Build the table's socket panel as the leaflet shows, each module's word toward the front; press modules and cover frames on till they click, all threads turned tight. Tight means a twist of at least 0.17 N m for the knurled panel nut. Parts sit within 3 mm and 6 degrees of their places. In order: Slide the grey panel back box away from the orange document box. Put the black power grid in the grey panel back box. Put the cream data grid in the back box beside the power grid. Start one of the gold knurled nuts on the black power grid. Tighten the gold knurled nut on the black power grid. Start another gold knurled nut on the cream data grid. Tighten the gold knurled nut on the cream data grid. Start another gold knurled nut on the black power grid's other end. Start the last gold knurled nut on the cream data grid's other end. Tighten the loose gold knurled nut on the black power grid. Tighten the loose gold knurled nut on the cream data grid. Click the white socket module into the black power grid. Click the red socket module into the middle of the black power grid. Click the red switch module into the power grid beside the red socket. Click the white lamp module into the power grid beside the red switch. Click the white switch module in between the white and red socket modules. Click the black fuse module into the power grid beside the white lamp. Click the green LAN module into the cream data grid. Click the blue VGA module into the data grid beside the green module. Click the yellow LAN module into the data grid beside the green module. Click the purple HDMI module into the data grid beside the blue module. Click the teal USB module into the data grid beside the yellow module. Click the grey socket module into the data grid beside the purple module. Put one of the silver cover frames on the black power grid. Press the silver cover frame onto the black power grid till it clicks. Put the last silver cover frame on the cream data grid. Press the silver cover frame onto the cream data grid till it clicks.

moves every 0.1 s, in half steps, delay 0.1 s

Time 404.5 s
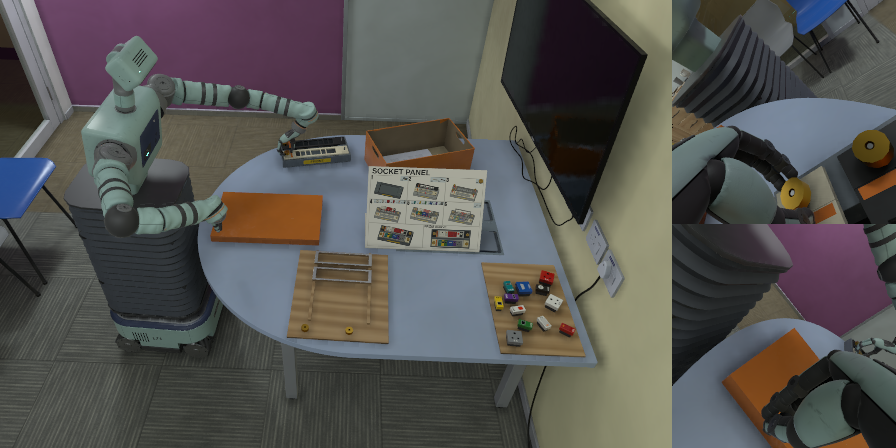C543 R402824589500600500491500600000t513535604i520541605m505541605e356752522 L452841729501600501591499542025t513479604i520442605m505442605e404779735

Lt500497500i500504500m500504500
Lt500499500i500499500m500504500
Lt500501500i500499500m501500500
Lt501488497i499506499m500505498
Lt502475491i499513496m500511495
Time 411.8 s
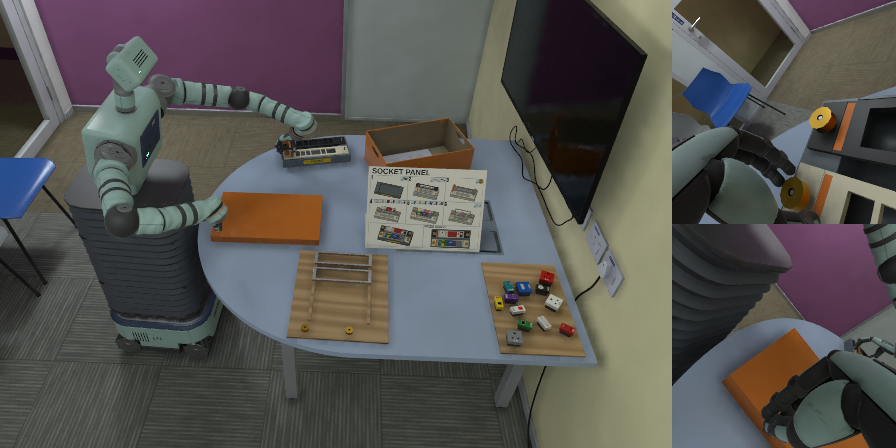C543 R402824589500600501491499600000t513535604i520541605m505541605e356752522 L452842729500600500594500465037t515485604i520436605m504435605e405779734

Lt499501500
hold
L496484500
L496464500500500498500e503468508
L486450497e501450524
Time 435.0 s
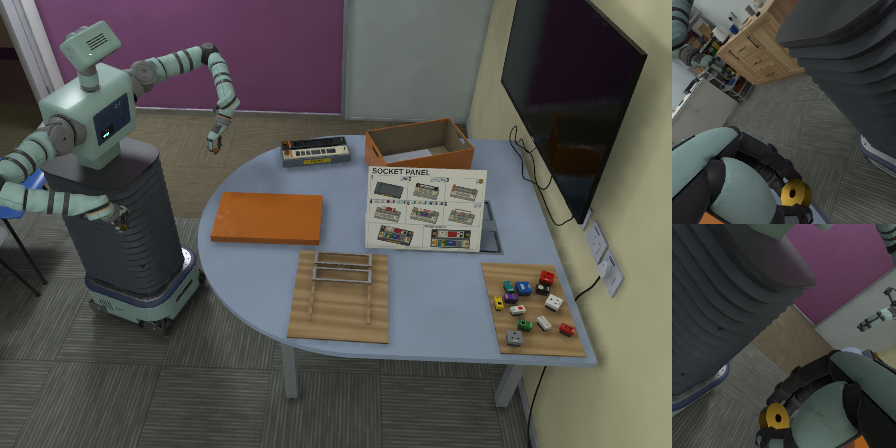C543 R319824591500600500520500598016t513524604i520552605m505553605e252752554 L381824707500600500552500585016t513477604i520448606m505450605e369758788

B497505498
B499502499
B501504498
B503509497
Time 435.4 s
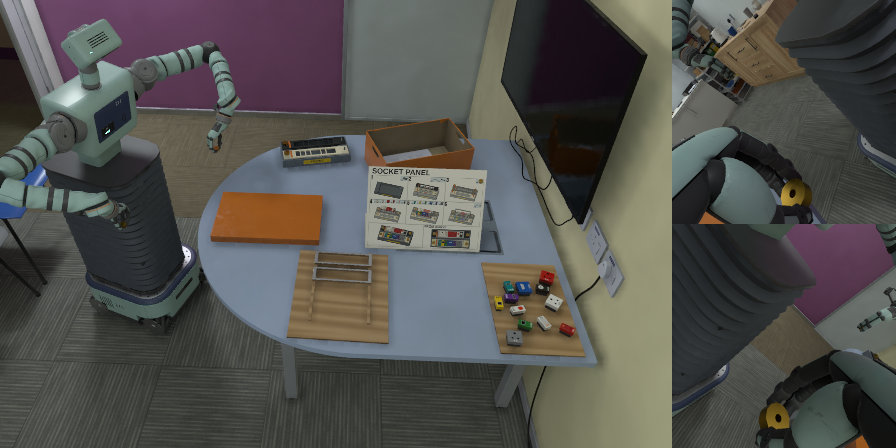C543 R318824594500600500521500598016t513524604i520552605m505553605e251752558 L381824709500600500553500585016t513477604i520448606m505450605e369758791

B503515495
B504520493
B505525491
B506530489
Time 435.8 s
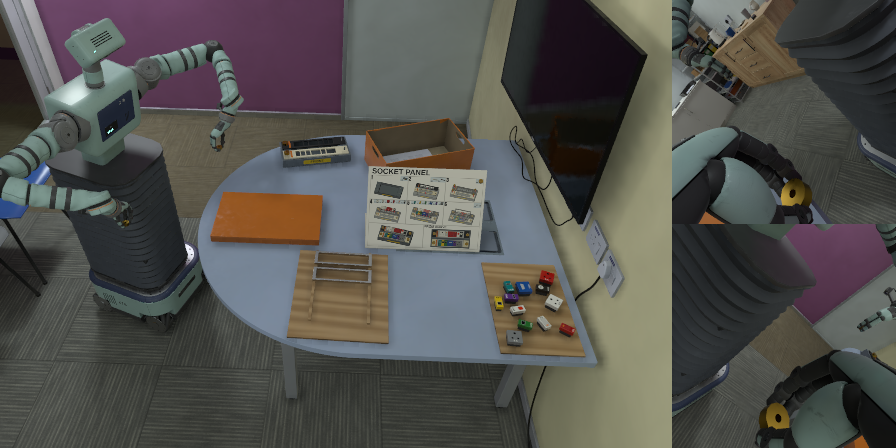C543 R320824598500600500522500598016t513524604i520552605m505553605e252752563 L385824712500600500554500584016t513477604i520448606m505450605e374758795

B507535487
B509540486
B510544484
Rt502520493i498491497 B510548483
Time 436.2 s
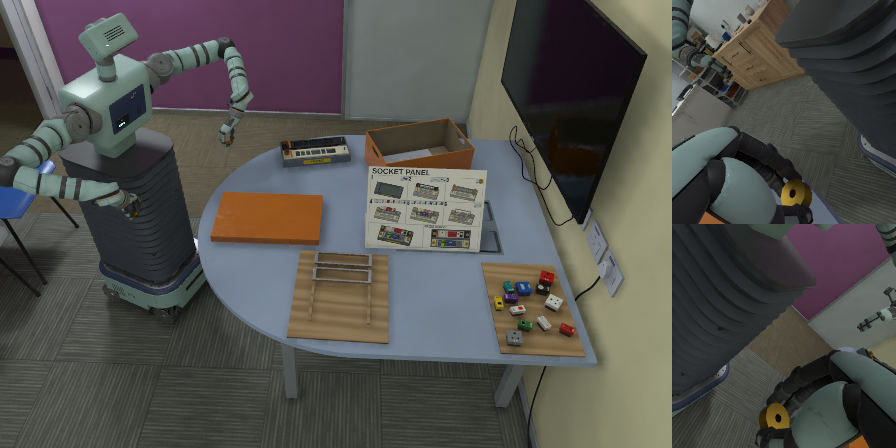C543 R325824609500600500526500597016t513524604i520552605m505553605e256752577 L394823720500600500558500582016t513477604i520448606m505450605e386758803

Lt502481494 B510551482
B512555480
B513558479
B513561478
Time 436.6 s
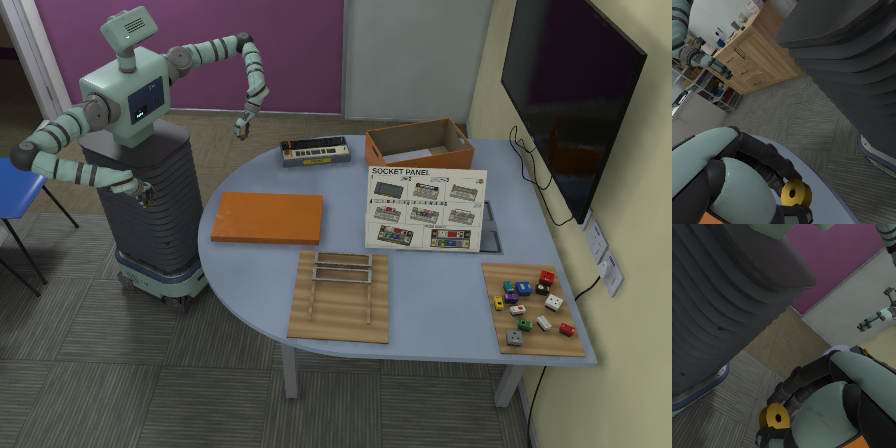C543 R333824625500600500531500595016t513524604i520553605m505553605e262752597 L408823732500600500562500578016t512477604i520448606m505450605e405758816

B514564477
B514566476
B515568475
B515569475
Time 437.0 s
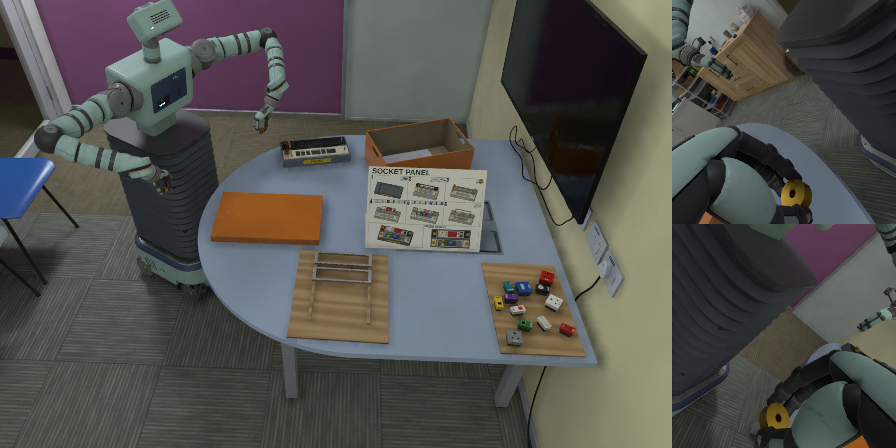C543 R345824644500600500538500593016t513524604i520553605m505553605e272752621 L427824746500600500567500574016t512477604i520448606m505450605e430758829

B515570475
B516572474
B516572474
B516571474
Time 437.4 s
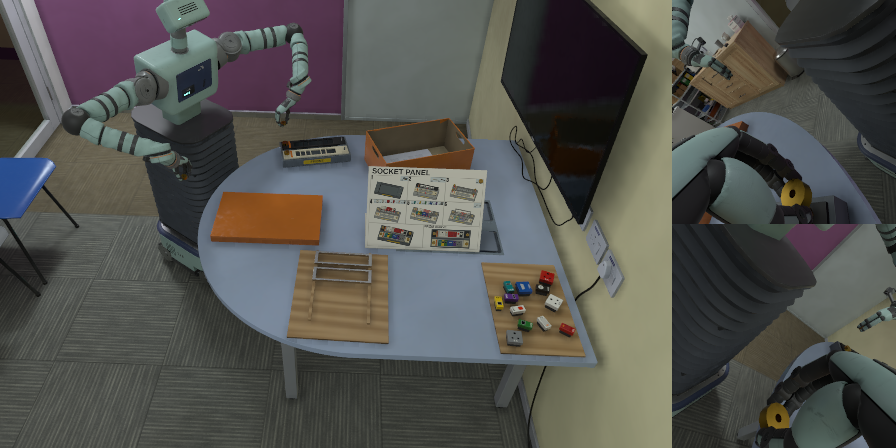C543 R361824667500600500546500589016t513524604i520553605m505553605e288752654 L452824761500600500574500568016t512477604i520448606m505450605e466758845

B516571474
B515571474
B515570475
B515568476
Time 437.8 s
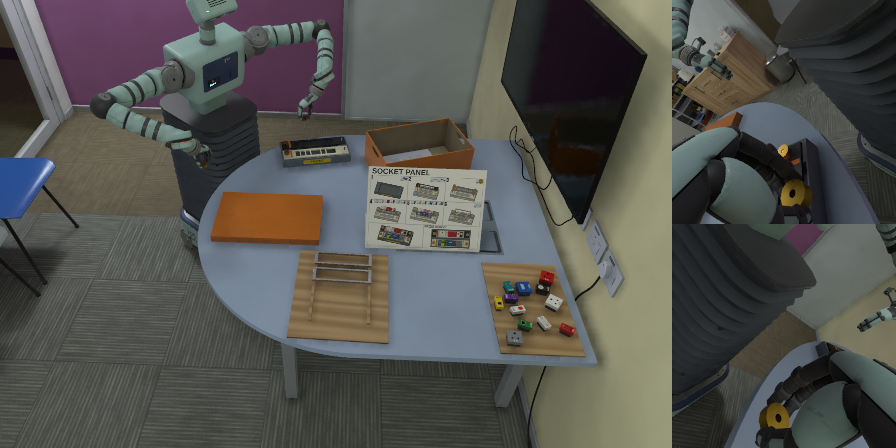C543 R376824684500600500552500585016t513524604i520553605m505553605e300752673 L473824772500600500578500562016t512477604i520448606m505450605e489758853

B514566476
B514564477
B514561478
B513558479
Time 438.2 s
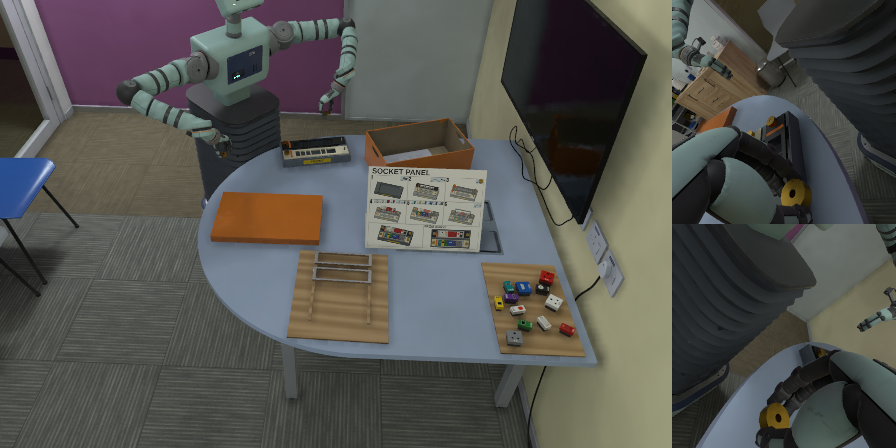C543 R392824701500600500558500581016t513524604i520553605m505553605e316752696 L496824782500600500583500556016t512477604i520448606m505450605e517758861

B512555480
B511552481
B510548483
B509544484
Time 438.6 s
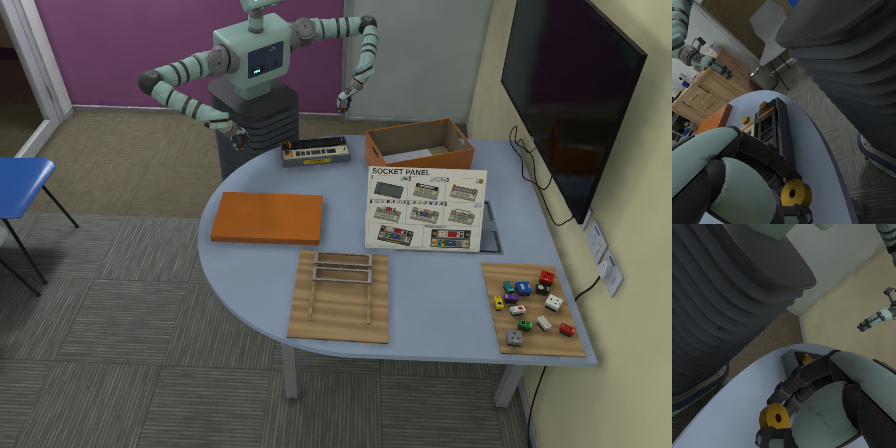C543 R408824716500600500564500577016t513524604i520553605m505553605e333752717 L517824789500600500586500550016t512477604i520448606m505450605e547758867

B508540486
B507535487
B506530489
B505526491
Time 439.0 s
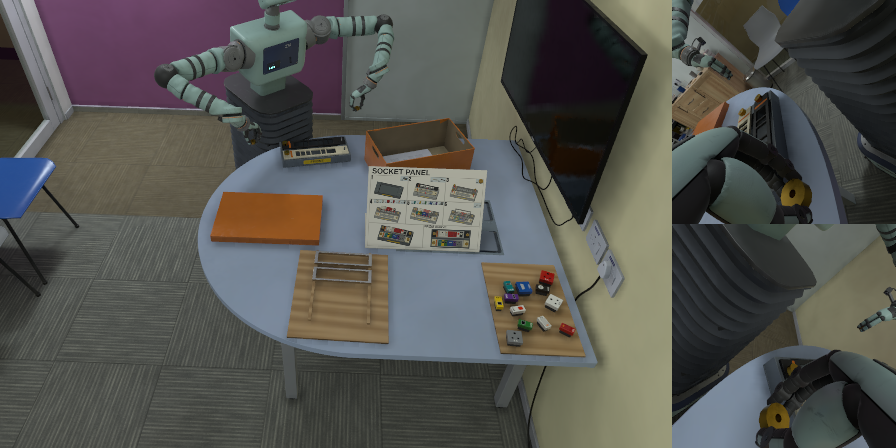C543 R419824724500600500567500574016t513524604i520553605m505553605e343752728 L531824793500600500588500547016t512477604i520448606m505450605e563758870

B504521493
B503515494
B502510496
B501505498
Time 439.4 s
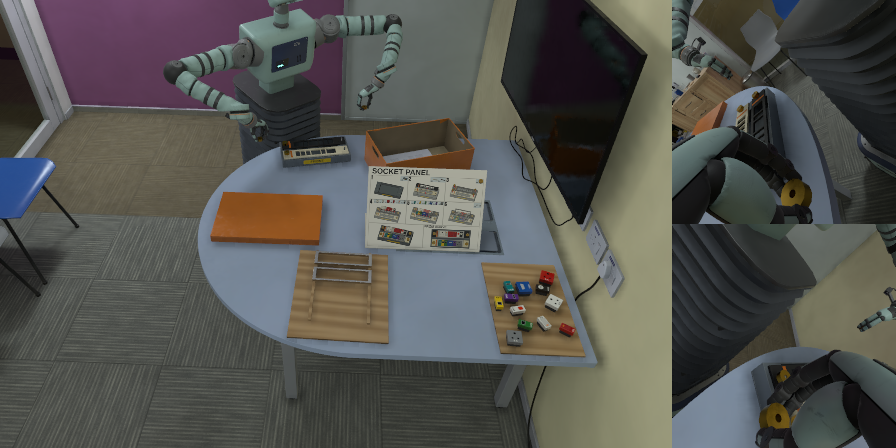C543 R424824728500600500568500573016t513524604i520553605m505553605e347752732 L537824794500600500589500545016t512477604i520448606m505450605e569758871

hold
hold
hold
hold
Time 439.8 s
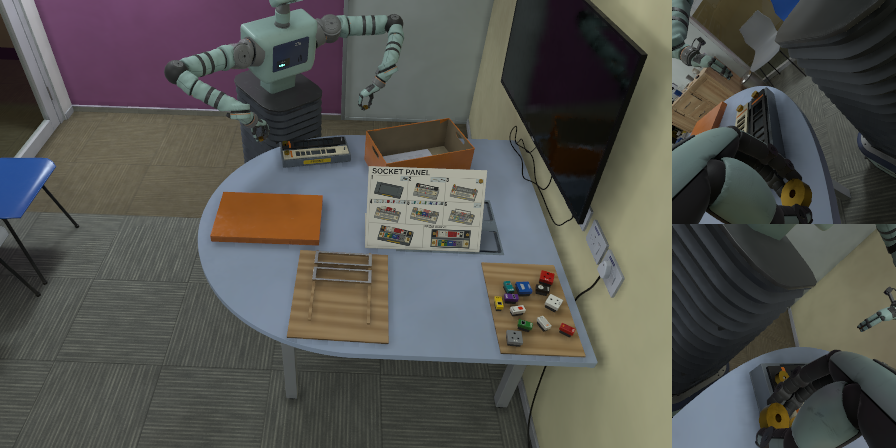C543 R424824728500600500569500573016t513524604i520553605m505553605e348752733 L538824794500600500589500545016t512477604i520448606m505450605e570758871

hold
L489500487500492500500
L475502469500484500500
L463506454500470500500
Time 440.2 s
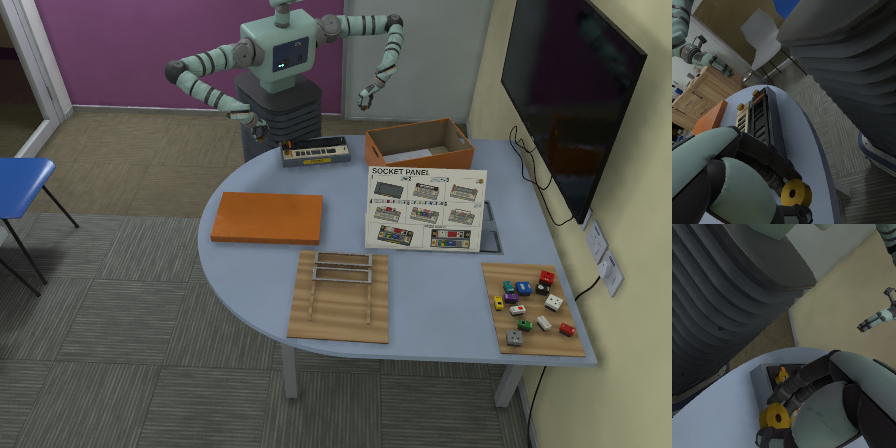C543 R425824729500600500569500573016t513524604i520553605m505553605e348752733 L537824793500600500588500547016t512477604i520448606m505450605e570759870

L454508443500456500500
L452506439498442498500
L452506441498432498500
L455504449498428500500
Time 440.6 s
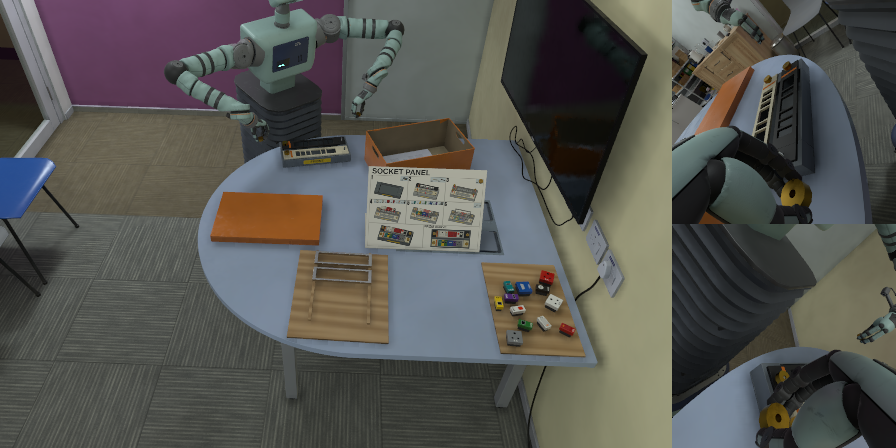C543 R424824728500600500569500573016t513524604i520553605m505553605e348752733 L528826781501600502569499572016t512477604i520448606m505450605e571762861

L460502456498428500500
L470502463496430500500
L477500469496434500500
L482498478496444500500
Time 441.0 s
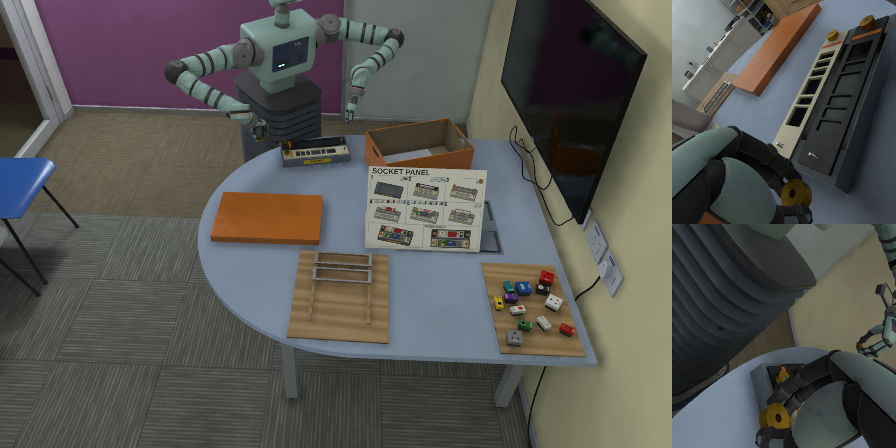C543 R424824728500600500569500573016t513524604i520553605m505553605e348752733 L520828771500600502523498597016t512477604i520448606m505450605e570769850

L486498484496454498500
L487500487498454498500
L486502484500448500500
L482504480500438500500
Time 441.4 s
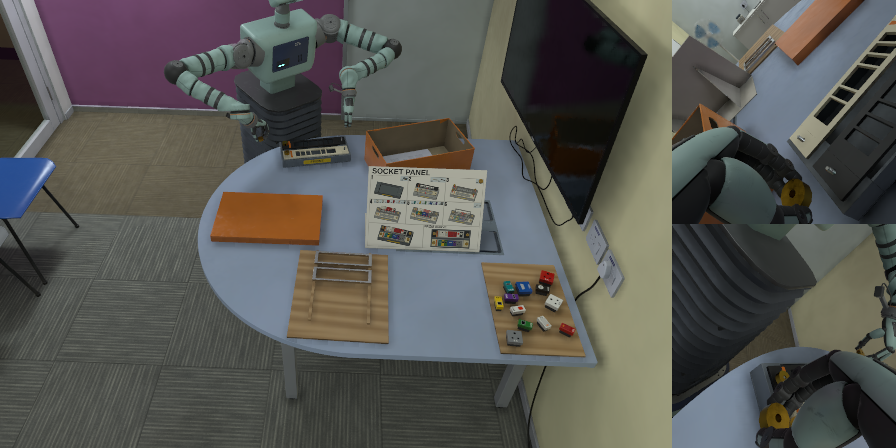C543 R424824728500600500569500573016t513524604i520553605m505553605e348752733 L517828766500600500484500599016t512477604i520448606m505450605e567776840

L480508476500430498500
L480512476500430498500
L482518480500436498500
L487522487498454498500
